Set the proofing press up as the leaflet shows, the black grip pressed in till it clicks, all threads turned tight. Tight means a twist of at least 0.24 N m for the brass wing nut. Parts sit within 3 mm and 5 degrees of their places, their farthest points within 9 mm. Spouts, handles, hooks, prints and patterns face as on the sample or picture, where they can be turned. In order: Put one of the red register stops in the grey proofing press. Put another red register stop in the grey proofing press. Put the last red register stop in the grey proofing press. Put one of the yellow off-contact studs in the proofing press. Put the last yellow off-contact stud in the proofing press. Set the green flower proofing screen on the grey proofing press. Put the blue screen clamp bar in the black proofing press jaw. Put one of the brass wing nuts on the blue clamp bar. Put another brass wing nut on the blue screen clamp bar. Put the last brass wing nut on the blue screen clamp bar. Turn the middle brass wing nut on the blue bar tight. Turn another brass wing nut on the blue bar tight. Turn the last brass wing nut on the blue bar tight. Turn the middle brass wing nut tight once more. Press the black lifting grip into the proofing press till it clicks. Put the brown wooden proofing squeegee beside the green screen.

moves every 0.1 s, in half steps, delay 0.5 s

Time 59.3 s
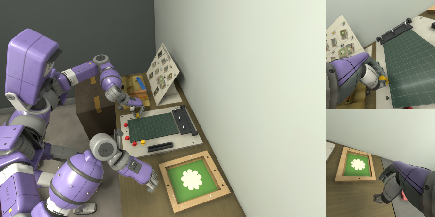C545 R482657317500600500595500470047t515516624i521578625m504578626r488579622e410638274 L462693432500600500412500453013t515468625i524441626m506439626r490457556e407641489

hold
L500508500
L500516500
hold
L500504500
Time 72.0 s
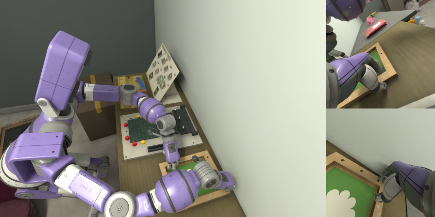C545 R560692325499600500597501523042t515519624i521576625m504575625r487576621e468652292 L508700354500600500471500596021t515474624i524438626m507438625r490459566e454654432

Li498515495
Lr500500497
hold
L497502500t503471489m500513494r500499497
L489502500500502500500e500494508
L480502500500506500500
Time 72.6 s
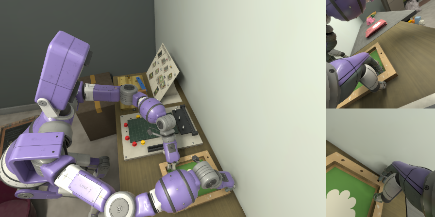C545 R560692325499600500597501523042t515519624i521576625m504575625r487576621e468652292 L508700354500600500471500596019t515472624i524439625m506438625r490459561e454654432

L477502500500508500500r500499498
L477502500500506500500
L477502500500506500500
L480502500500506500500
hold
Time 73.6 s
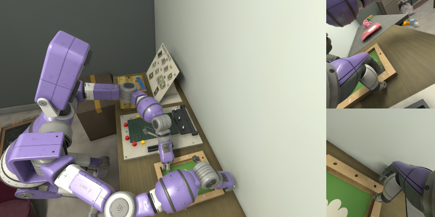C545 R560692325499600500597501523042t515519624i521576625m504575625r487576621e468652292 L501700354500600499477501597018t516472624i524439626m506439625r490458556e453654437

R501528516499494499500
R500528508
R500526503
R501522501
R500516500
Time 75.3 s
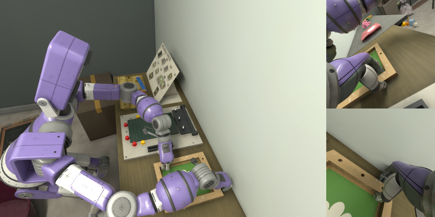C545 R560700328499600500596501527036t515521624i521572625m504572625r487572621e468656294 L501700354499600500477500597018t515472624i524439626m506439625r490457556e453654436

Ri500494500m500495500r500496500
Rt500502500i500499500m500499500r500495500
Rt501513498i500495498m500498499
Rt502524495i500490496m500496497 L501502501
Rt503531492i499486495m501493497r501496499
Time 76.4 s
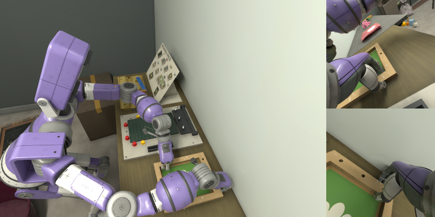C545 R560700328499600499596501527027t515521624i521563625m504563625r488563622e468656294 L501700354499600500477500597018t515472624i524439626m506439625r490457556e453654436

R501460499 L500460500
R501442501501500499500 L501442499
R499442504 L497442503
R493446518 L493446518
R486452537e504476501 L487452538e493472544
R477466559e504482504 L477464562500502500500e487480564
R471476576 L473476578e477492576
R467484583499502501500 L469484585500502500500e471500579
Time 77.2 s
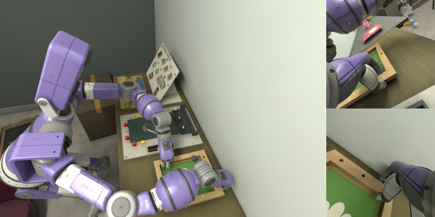C545 R560692328500600500596500527027t515521624i521563625m504563625r488563622e468652294 L501692354500600500477500597018t515472624i524439626m506439625r490457556e454649437

R467486586 L469488588e466502579
R466488588500502500500 L467490589e462502578
R467492583 L469492588499502501500e459502572
R466496585500502500500 L469494588e453500572
R467498586 L467498589501504501500
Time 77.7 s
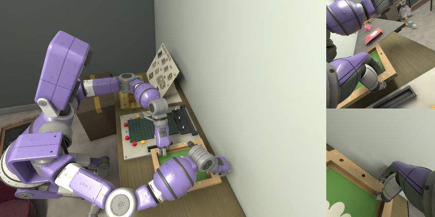C545 R555683341500600500596500527027t515521624i521563625m504563625r488563621e470648295 L496683368500600500477500597019t514472624i524439626m506439625r490457556e449645453

R467498586501502501500 L466500588
R467498586 L467500586
R467500583500502500500 L467500586
R466500585 L467500589500502500500e439498552
R466500585499502501500e511492557 L469502588e435498548
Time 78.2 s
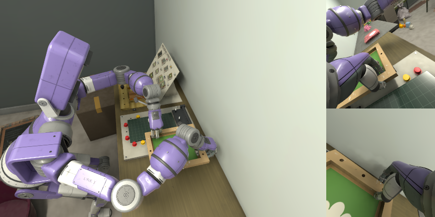C545 R546681363500600500597500525027t515521624i521563625m504563625r488563621e473649304 L487681391500600499478501598018t514472624i524439626m506439625r490457556e437646473

R467500586e510490561 L469500588500502503500e435498542
R469500582500502500500 L469500585500502503500
R470504575 L471504579
R479508558500502500500 L479508561500502500500
R487512541 L486512540
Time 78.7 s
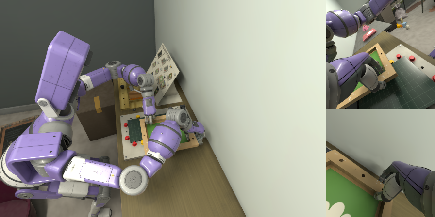C545 R536681386500600500597500524027t515521624i521563625m504563625r488563621e476649317 L478681414501600500480500598018t514472624i524439626m506439625r490457556e420647487

R493510518 L493510518501502501500
hold
hold
hold
R503500506499498501500 L500500500500498500500
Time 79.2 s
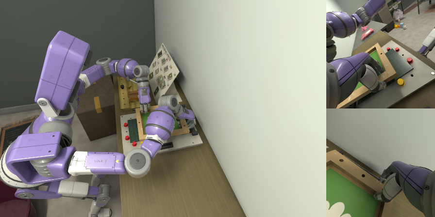C545 R529682404499600500597501523027t515521624i521563625m504563625r488563621e477649331 L471682433500600499481501598018t514472624i524439626m506439625r490457556e407647494

R506500509499496501500 L499500499499496501500
R504502510499496501500 L499502499497496503500
R504504507499496501500 L499504499497496503500
R503510506 L500510500
R501514501 L500514500
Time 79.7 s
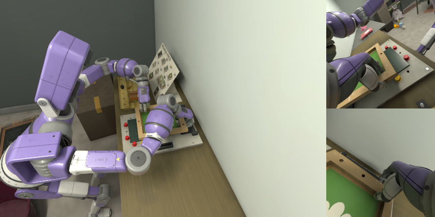C545 R529683406499600500597501523027t515521624i521563625m504563625r488563621e477649331 L471683435500600500481500598018t514472624i524439626m506439625r490457556e406647494

R500510500
L499502499
hold
hold
R500510500 L500512500
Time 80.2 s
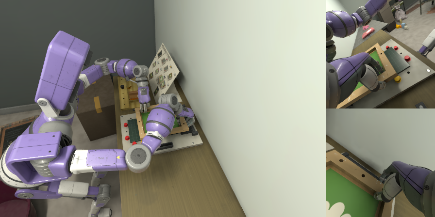C545 R529685408498600499596502527027t515521624i521563625m504563625r488563621e477650333 L470685434498600498478501597019t514472624i524439626m506439625r490457556e406648494

R500524500 L500524500
R500530500 L500530500i497516494
R500528500 L500528500
R500522500t501530491i500485495m500493498 L500522500
R500518500 L500518500
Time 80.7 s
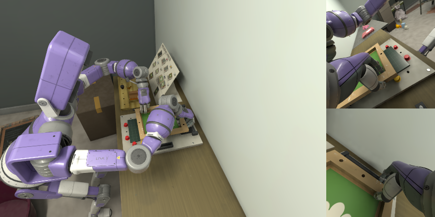C545 R529686408498600499596502527027t515521624i521563625m504563625r488563621e476650333 L470686434498600498478501597019t514472624i524439626m506439625r490457556e406649494

Re500498500
hold
R500500500
hold
hold
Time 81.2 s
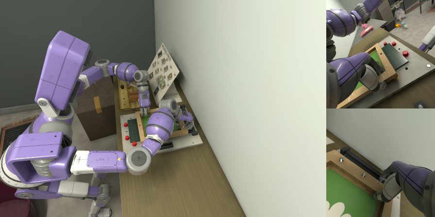C545 R530693408498600499596502527027t515521624i521563625m504563626r488563621e476654333 L470693434498600498478501597018t514472624i523439626m506439625r490457556e405651494

hold
Rt501516497i499492498m500496499r500498499 L500500500t500485496i499508497m500506497
Rt501500500i500499500m500499500r500499500 Lt499500500i500501500m500501500
Rt500499500i500501500m500501500r500501500 Lt500501500i500499500m500499500
Rt500499500i500502500m500502500r500502500 Lt500501500i500498500m500498500
Rt500499500i500502500m500503500r500503500 Lt500501500i500498500m500498500
Rt500498500i500503500m500503500r500503500 Lt500502500i500497500m500497500
Rt500494500i500510500m500510500r500511500 Lt500507500i500491500m500492500r500502504
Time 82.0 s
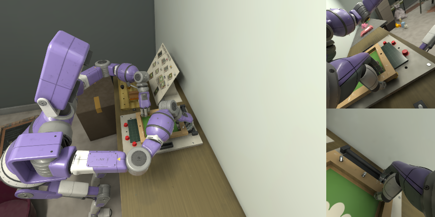C545 R530693408498600499596502526028t515520625i521564626m504564626r488563621e476653333 L470693434498600498478501597019t514473624i524438626m506438625r490457556e405652494

Rt500495500i500511500m500511500r500511500 Lt501505500i500492500r500501505
Rt500499500r500509500 Lt501502500r500501505
Rt500503500 Lr500501505
Lt500498500r500501505
Lr500501504
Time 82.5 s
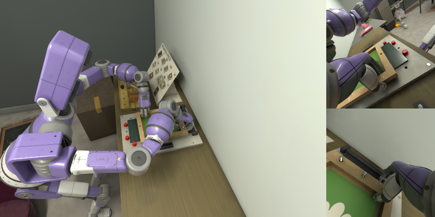C545 R529693408498600499596502526035t515517625i521567626m504567626r487566622e476653333 L470693434498600498478501598026t514476625i524435626m506435626r490457556e405652494

hold
hold
R500486500 L500486500
R500472500 L500472500e500484503
R500456500 L500458500
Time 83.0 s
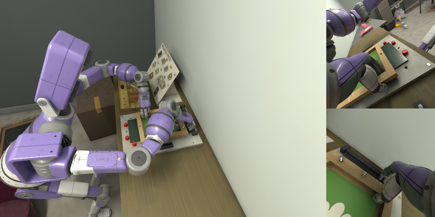C545 R530693408498600499596502526046t515516625i521577626m504577626r487577622e476653333 L470693434498600498478501598036t515479625i524428626m506428626r490459565e405652494

R500452500 L497452500
R500456500 L499456499
R500468500 L500468500
R500482500 L500484500500500500500
hold
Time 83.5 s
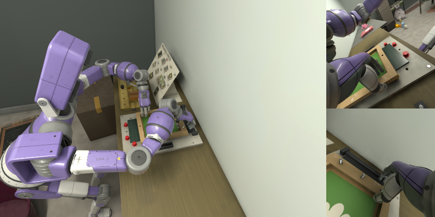C545 R530687408498600499596502526046t515517625i521577626m504577626r487577622e476651333 L470687434498600498478501598035t515478625i524428626m506428626r490459566e405649495

hold
hold
Lt500501500i500499500m500500499
Lt500508501i499490501m499509495
Lt500520501i496478501m499520479
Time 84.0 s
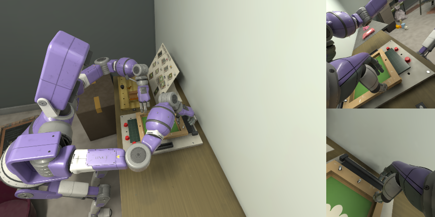C545 R530681408498600499596502526046t515517625i521577626m504577626r487577622e477648334 L470681434498600498478501598035t515478625i524428626m506428626r490459566e406647495

Lt500529500i496471499m500526461
Lt500526498i494477497m501518457
Lt500516497i494488497
Li496496498m501502490
Lm500500496
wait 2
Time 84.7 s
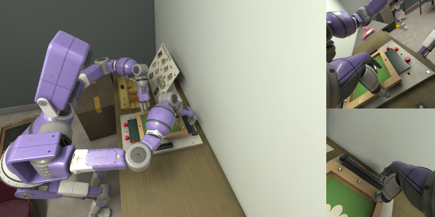C545 R530681408498600499596502526046t515517625i521577626m504577626r487577622e477648334 L470681434498600498478501598064t515506625i519398625m505455587r490459566e406647495

hold
hold
hold
hold
hold
hold
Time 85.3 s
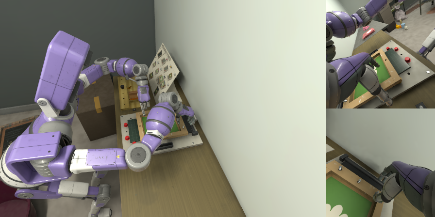C545 R530681408498600499596502526046t515517625i521577626m504577626r487577622e477648334 L470681434498600498478501598070t515512623i515398625m506456574r490459566e406647495

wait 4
R496494479500504500500 L499498513500492500500t500491501i500504500
R494488455500506500500e502494456 L497494528500484500500t500486501i500509500
R490480428500510500500e500490435 L493492544500474500500t500485499i500510500
R488472408500514500500 L491490554500466500500t500488494
R486470398500516500500 L491488559500464500500t500487486i499508491
R485470394500516500500 L491488565501462499500t501489484i500511483
R486470395500516500500 L490490564503462500500t501491488i501511483
R486470395500518500500e478486421 L491490562500462500500i502509490
R486470392499518501500e472484418 L491490565500462500500t500497498i501503497
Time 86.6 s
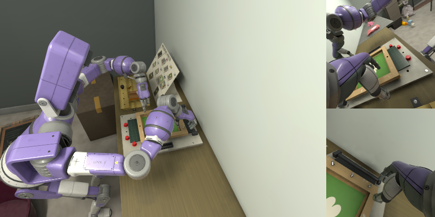C545 R528677394499600499598501519046t515517625i521577626m504577626r487577622e477647321 L469680442499600498462501592047t515495622i515409626m506456574r490459566e398645497

R486470395499516501500e471488428 L491492562500462500500t500498499i500500499
R486470395500516500500e465488428 L491494562501462501500t500495499i500502499m500500499r500500499
R486470395500516500500 L493498564501462501500t500499500i500502500m501500500r500500501
R486470395499516501500 L493502561503462500500t500499500i500503500m500500499r500501500
R486470395499516501500 L493506561503462500500t501495500i501506499m500500497r500500497
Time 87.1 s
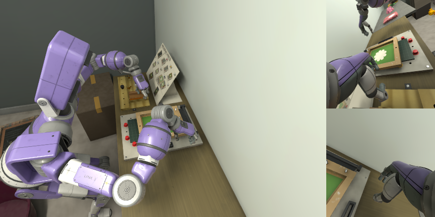C545 R524669364499600500600501503046t515517625i521577626m504577626r487577622e471644299 L466677461500600498430501571026t516482606i517425608m506456574r490459566e383643500

R486470398500516500500 L491510562500462500500t500501500i500500501m500500501r500501500
R486472407500516500500 L493512561500462500500i500498501r500500501
R489478426500512500500 L494516559503462500500m500500502
R493484448500508500500 L496520561503460500500
R499494473 L493524561500460500500
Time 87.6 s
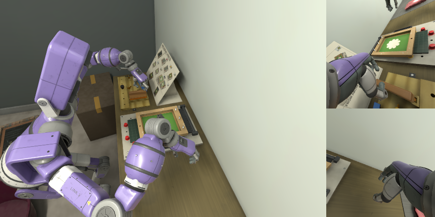C545 R521661336500600500599500488046t515517625i521577626m504577626r487577622e461642281 L464677477499600499410500543020t517477606i517429607m506456572r490460564e372640500

R500498492 L494526559500462500500
L494528559501464501500
L496528558503462500500
L496528558501462499500
L494528557501462499500
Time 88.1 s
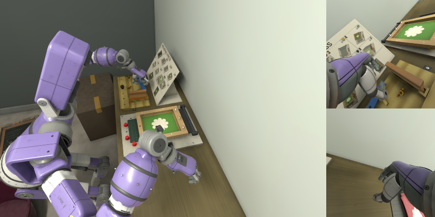C545 R519657322500600500598500480046t515517625i521577626m504577626r487577622e453640272 L462681491500600499401500512024t516480606i517426608m506456574r490460566e365639499

L494528557501462501500
L496526549501466501500
L496528535501476501500
L497528520501488499500
L499518510
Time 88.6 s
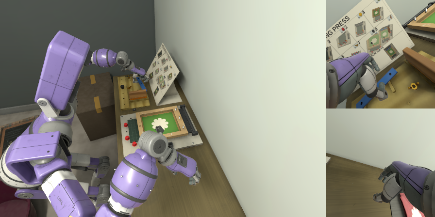C545 R519657322500600500598500480046t515517625i521577626m504577626r487577622e453640272 L461689507500600499402500478024t516480606i517426608m506456574r490460566e362639499

hold
hold
hold
L500512500
L500524500
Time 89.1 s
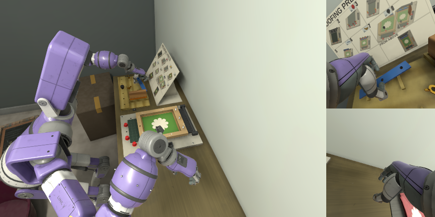C545 R519657322500600500598500480046t515517625i521577626m504577626r487577622e453640272 L460695515500600500408500461024t516480606i517426608m506456574r490460566e363639499

L500528500
L500524500
L500514500
hold
hold
L501500499t500499501i500503500
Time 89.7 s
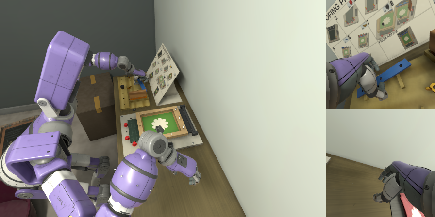C545 R519657322500600500598500480046t515517625i521577626m504577626r487577622e453640272 L460700515500600500408500461024t516480606i517426608m506456574r490460566e363640499

Lt500496501i500505500
Li500505500
Lt501497500i501505500
Lt501497500i501505500
Li501505500
Lt500497500i500505500
Lt500500499i500501500
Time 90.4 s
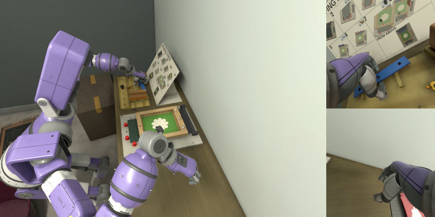C545 R519657322500600500598500480046t515517625i521577626m504577626r487577622e453640272 L460701515500600500408500461020t516478607i517429608m506456574r490460566e364640499

Lt500496498i501505497m500500499r500500499
Lt501490496i502510495m500500497r500500497
Lt501486495i502514493
Lm500500497r500500497
Lt501485494i503516492m500500497r500500497
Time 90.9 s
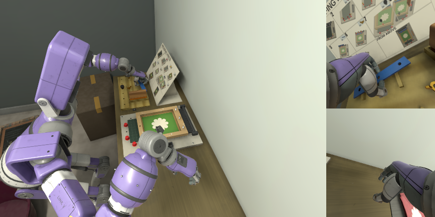C545 R519657322500600500598500480046t515517625i521577626m504577626r487577622e453640272 L460701515500600500408500461014t517475607i518435608m506456574r490460566e364640499

Lm500500497
Lm500500497r500500497
hold
L500498500m500500497r500499497
L499494501
L500488500m500500497r500499498
